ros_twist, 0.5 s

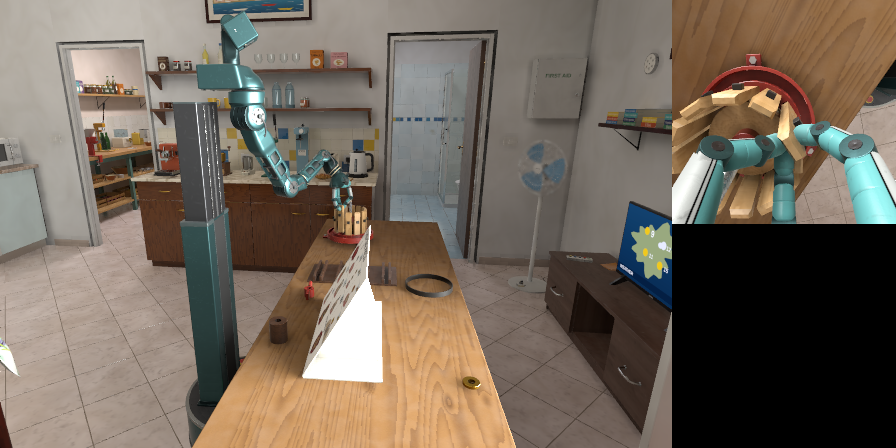R 401 331 171, 9 -12 -99, -99 8 -10, 5, tips 0 -6 147, 16 9 152, -6 3 148. Base. Camera 530 -1554 635, -8 96 -28, 100 8 0

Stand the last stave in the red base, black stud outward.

twist: {linear: {x: 0.002, y: 0.002, z: -0.049}, angular: {x: 0.01, y: 0.02, z: 0.00}}
gripper: {position: 0.029}
thumb: {thumb_x: 0.000, thumb_y: 0.000, thumb_z: 0.000}
index: {index_x: 0.000, index_y: 0.000, index_z: 0.000}
middle: {middle_x: 0.000, middle_y: 0.000, middle_z: 0.000}
cmd_vel: {linear: {x: 0.000, y: 0.000}, angular: {z: 0.000}}
